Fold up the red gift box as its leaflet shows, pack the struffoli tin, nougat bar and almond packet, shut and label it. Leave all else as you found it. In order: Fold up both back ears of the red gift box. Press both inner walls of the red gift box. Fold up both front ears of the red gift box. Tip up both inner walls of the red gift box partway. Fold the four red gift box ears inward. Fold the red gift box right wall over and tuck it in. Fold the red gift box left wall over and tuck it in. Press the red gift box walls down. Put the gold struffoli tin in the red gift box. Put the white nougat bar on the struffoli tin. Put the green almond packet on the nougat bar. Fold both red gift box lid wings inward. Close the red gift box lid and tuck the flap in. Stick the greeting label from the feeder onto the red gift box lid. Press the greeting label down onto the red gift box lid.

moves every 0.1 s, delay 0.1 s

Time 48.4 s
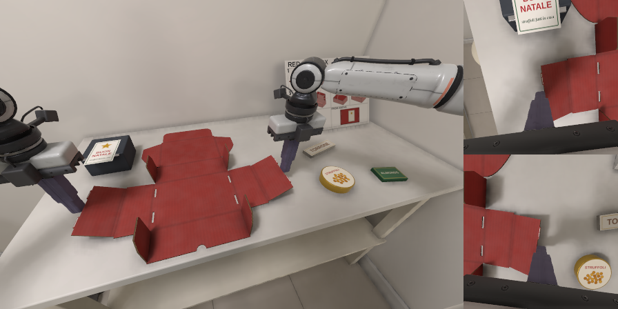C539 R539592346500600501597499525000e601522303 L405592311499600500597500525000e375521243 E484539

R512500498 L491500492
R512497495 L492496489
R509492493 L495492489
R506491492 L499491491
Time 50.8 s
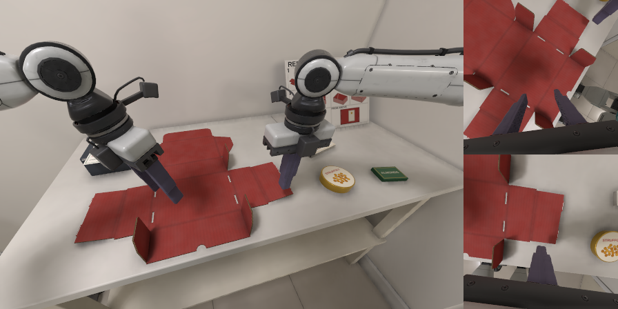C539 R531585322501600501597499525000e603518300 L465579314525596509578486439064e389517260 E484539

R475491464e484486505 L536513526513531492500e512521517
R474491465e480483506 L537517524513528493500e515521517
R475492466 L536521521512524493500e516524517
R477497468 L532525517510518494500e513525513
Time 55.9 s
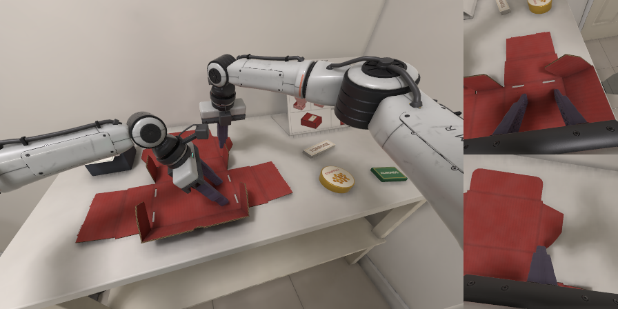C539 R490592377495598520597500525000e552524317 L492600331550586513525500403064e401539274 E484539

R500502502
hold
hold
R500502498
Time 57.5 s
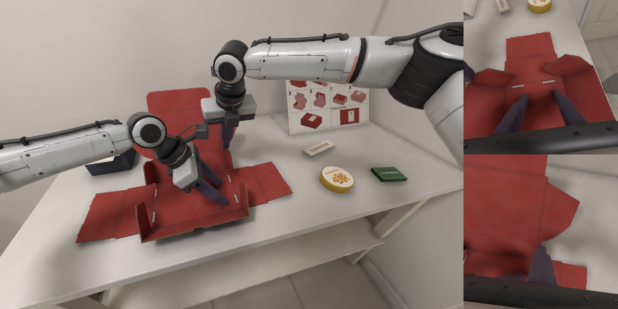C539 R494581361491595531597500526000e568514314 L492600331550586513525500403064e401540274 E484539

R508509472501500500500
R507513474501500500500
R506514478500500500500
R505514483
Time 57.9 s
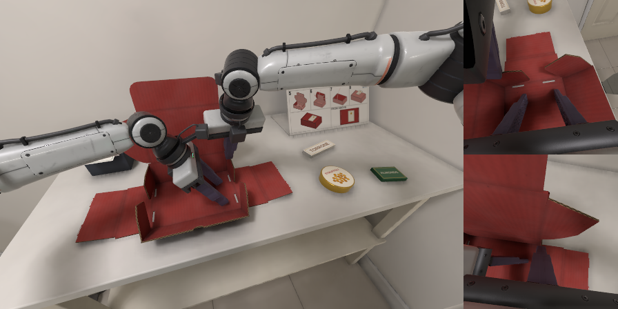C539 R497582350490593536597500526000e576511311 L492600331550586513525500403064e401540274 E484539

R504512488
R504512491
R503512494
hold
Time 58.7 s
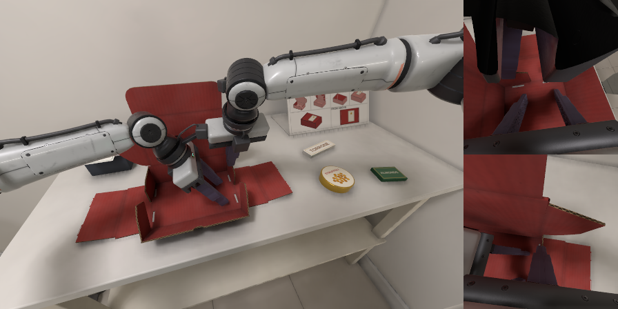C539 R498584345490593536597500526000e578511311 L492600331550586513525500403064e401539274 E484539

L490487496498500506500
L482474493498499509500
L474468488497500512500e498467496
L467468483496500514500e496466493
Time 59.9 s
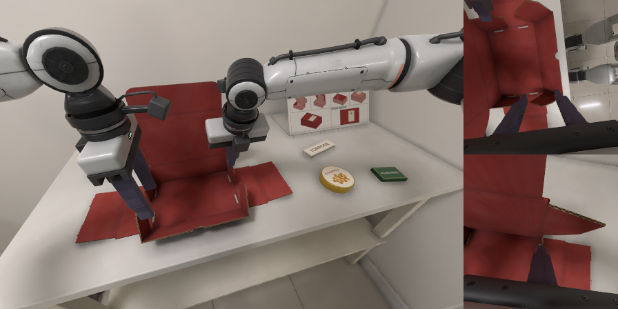C539 R498584345490593536597500526000e578511310 L453578306503600501526500403064e392514261 E484539

L488514505
L491511516
L492506524
L492508529
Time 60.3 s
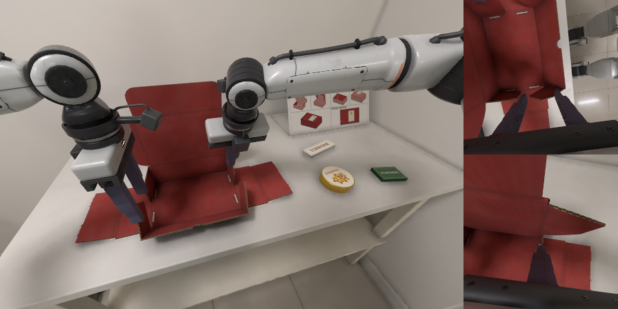C539 R498584345490593536597500526000e578511311 L448581309501600500526499403064e389517261 E484539

L493511529501500501500
L495513524502500501500
L497514517503500501500e504502504
L499514511503500501500
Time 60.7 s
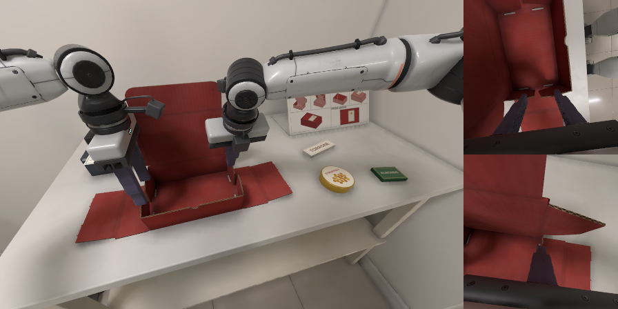C539 R498584345490593536597500526000e578511310 L445583319500600500526500403064e393519265 E484539

L501513505
L502513502
L502513500
hold
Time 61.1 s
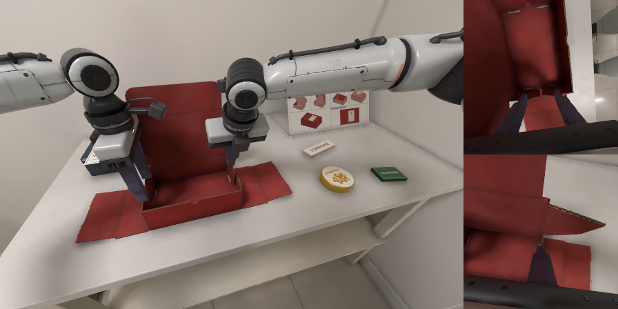C539 R498584345490593536597500526000e578511311 L445584322499600502525502403063e394518266 E484539

hold
R501505500498500499540
R503499500498500500540
R512490501498501501540
R522481504499501502540
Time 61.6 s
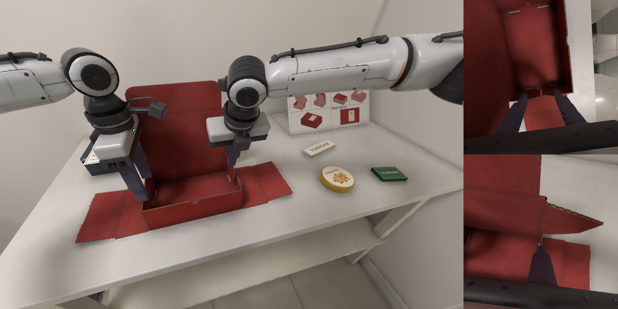C539 R500582345490593534597501526000e581511309 L445584322499600502525502403064e395518265 E484539

R538482509499500504540e541500483
R551488514501500505521
R556497522505500504500
R556504529508500502500
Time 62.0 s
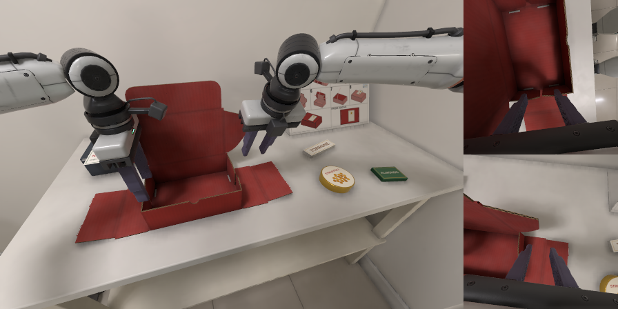C539 R517576350484592536596507525042e596512303 L445584322499600502525502403064e394518266 E484539

R554510531509501501500
R550515529509501500500e533521475
R538528521508501499500e521517482
R524539513505501498500
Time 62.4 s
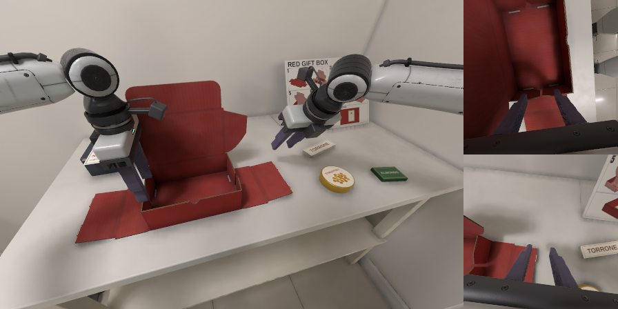C539 R540581362483586548597505526042e614523292 L445584322499600502525502403064e394518266 E484539

R511542506503500497500
R502536502501500497500
R498524500
R498514500500500499500
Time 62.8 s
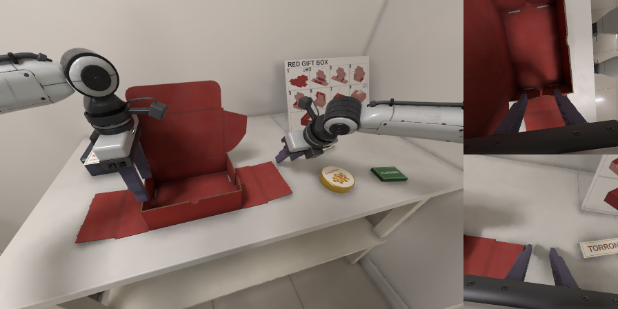C539 R544598364486585551597501526042e617528290 L445584322499600502525502403064e394518265 E484539

R496506499
R494502499
R496499500
R498498500500500501500
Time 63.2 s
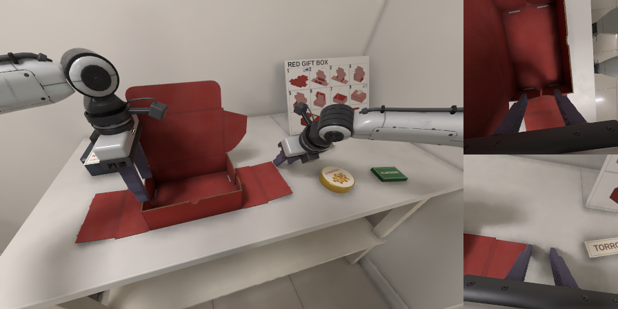C539 R543600364486585551597500526042e615529292 L445584322499600502525502403064e394518266 E484539

R497495500499500505500
R496493500497500509500
R495492499496500513500
R493491499496500515500
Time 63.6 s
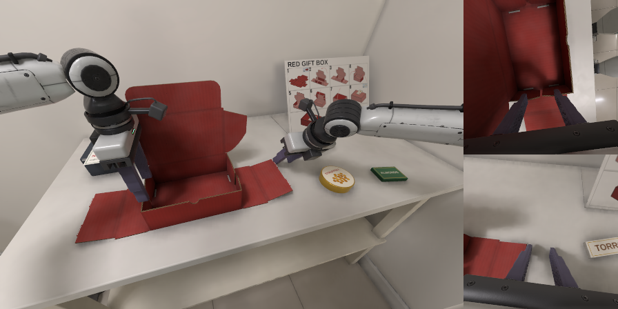C539 R542597364478585549596510526041e617530290 L445584322499600502525502403064e394518266 E484539

R491492498496500516500
R489491497495500518500
R487492496495500518500
R485493496495500517500
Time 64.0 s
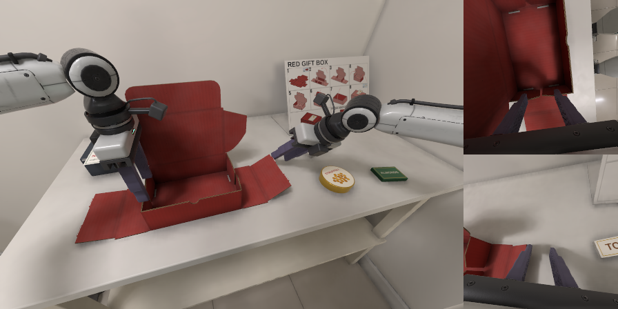C539 R538593363458579544591535524041e622532284 L445584322499600502525502403064e394518265 E484539

R483493496496499514500
R484496496497500511500
R485502496499500506500
R487510496e496497505
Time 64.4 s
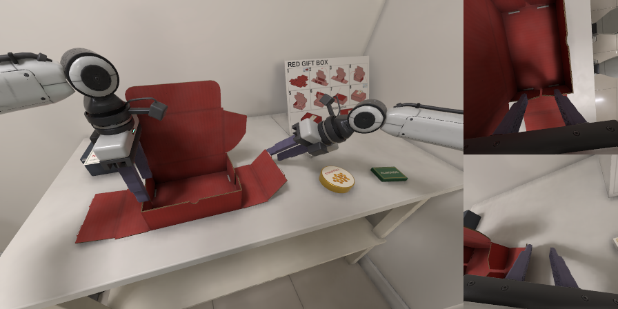C539 R532590361443572540582553521042e623534282 L445584322499600502525502403064e394518266 E484539

R488513497
R489512498
R493509498
hold
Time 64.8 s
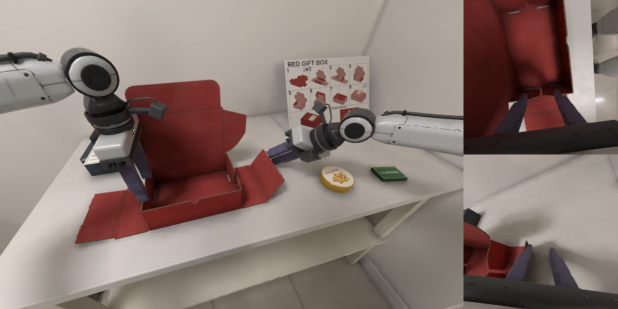C539 R528595360443572540582553522041e622534284 L445584322499600502525502403063e394518266 E484539

R497503499
hold
hold
R488502497496499509500
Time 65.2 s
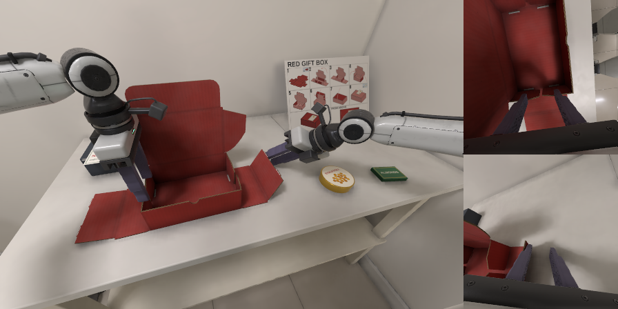C539 R527595360443571541582553522041e622534284 L445584322499600502525502403064e394518266 E484539

R478501495494498518500
R474500493494498521500
R477499495495500520500
R479500495495500516500
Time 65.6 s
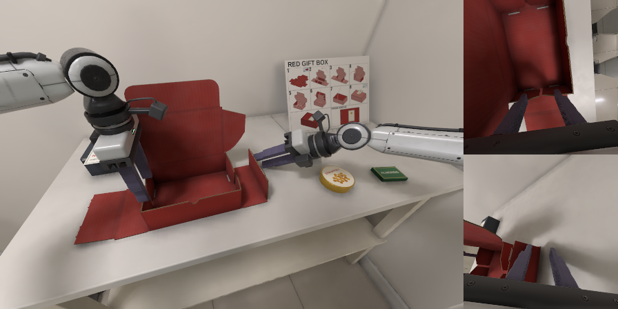C539 R519594358426558535565573518042e622537284 L445584322499600502525502403064e394518265 E484539

R480499496497500512500
R481495496500502507500
R483492495502504502500
R486492496503504500500
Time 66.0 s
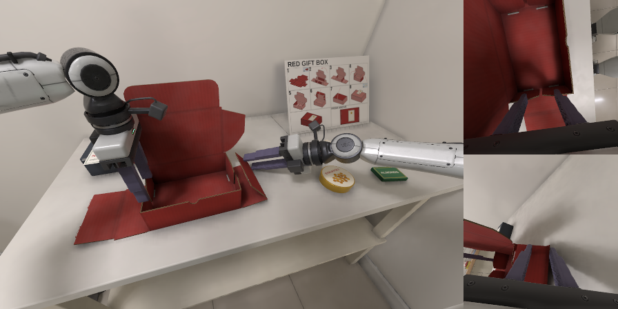C539 R512593357419546536554583514042e621540285 L445584322499600502525502403064e394518265 E484539

R486493494501502500500
R487494495501501499500
R487494493501500499500
R486495491500500500500
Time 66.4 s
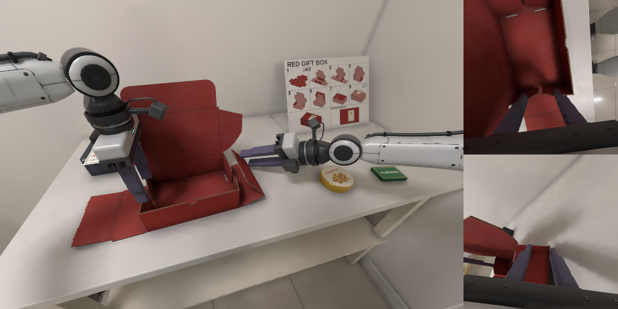C539 R509589356422546543556581516043e620534287 L445584321499600501525501403065e394518266 E484539

R486497492500501500500
R488500493
hold
hold
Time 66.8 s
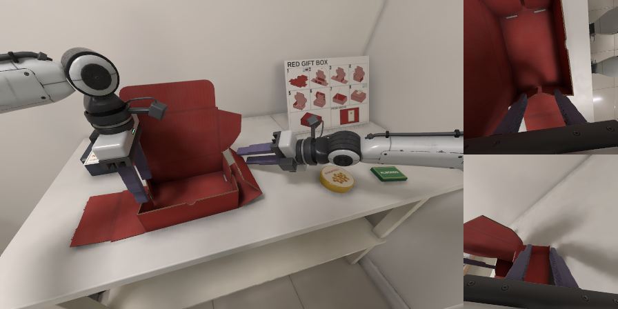C539 R507586356424545546557580516042e619533287 L445584321499600500525500403065e394518266 E484539

hold
R495506496498497500516
R498506499498496501500
R499506501
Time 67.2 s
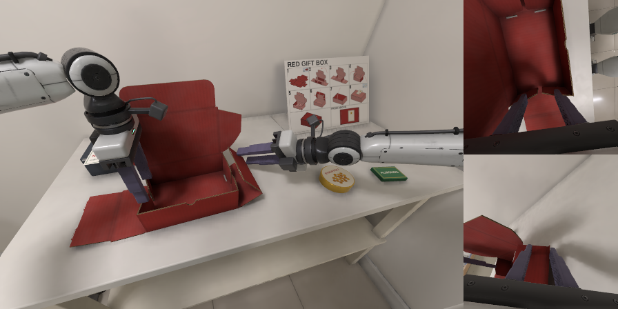C539 R508587356422545544557581517042e619531288 L445584321499600501525501403064e394518266 E484539

R500506501
R499505501
hold
R497501501
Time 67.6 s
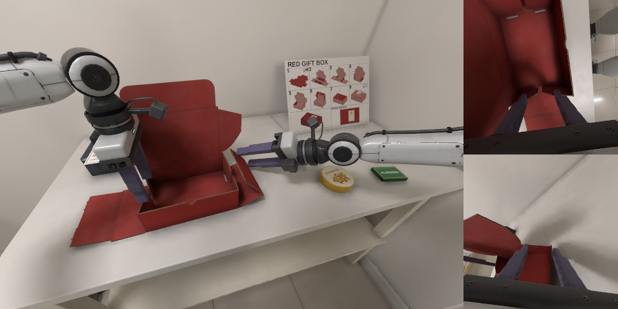C539 R508588356422545543556581517058e619532288 L445584321499600501525501403064e394518266 E484539

R495501499e498499504
R493502499e498500504
R492503498
R493502499
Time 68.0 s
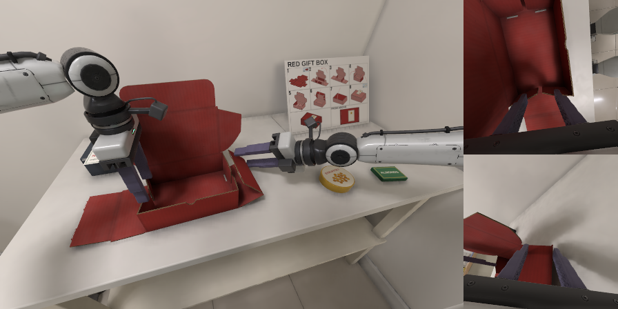C539 R506588355422545543556581517059e618532289 L445584321499600501525502403064e394518266 E484539

hold
hold
R495498500500500500483
R492495500
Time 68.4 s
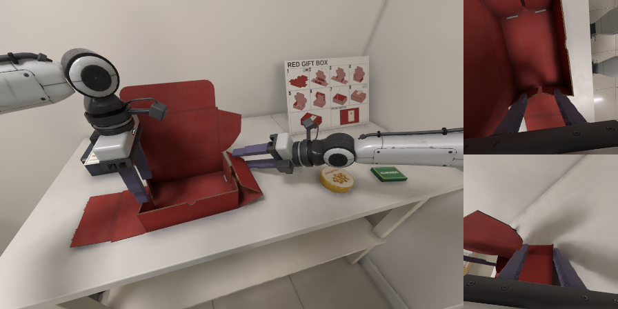C539 R505588355422545543556581517059e618532289 L445584321499600501525501403064e394518266 E484539

R492496500500500499500
R493498499501500498500
R489496497503502496500
R484492495506505493500
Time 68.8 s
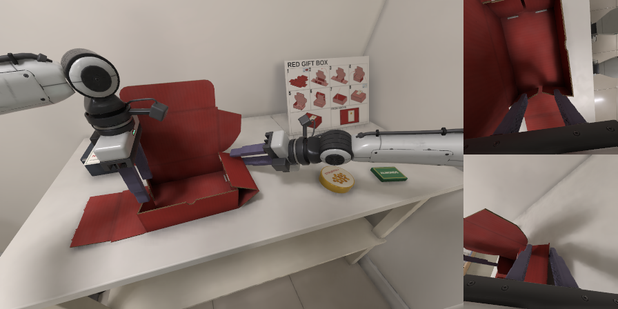C539 R502586354423547544558579518042e617534290 L445584322499600502525502403063e394518266 E484539

R480490495508506489500
R480492496509505486500
R487495498507503489500
R495498500
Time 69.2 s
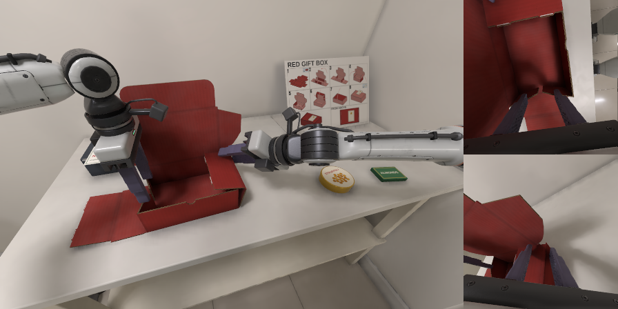C539 R494582352435553555572566522042e611537297 L445584322499600503525503403063e394518266 E484539

hold
hold
hold
hold
hold
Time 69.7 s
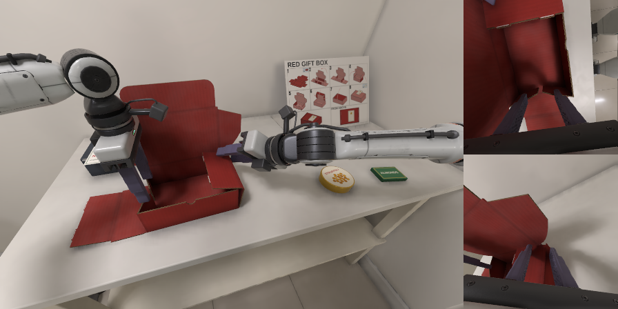C539 R494582352436553556573564522042e609536299 L445584322499600503525503403063e394518265 E484539

R499501501
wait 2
R491503499504500486500
R485505497508500472500
R487508497510500467500
R492511498510500468500
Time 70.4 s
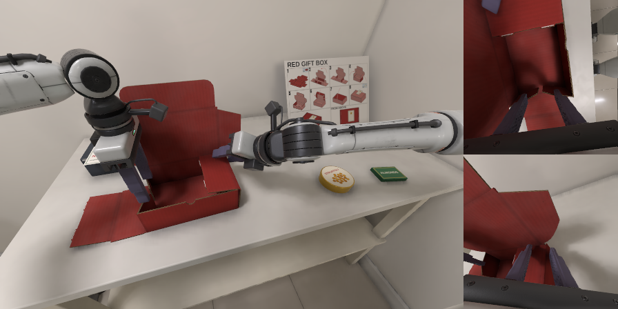C539 R491583351448561560585547525042e600531306 L445584322499600503525503403064e394518266 E484539

R495518497507500471500e444482520
R496527497504499475500e452489514
R497532498501499484500e468500509
R499521501e489506504
